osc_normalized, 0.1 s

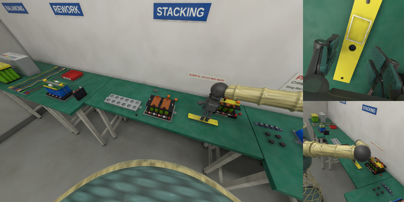R 639 -290 58, 0 0 -100, 99 -16 0, 61. Camera 131 12 644, 70 12 -70, 17 -99 0

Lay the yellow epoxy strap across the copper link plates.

[0.000, 0.000, 0.000, 0.000, 0.000, 0.000, -0.08]
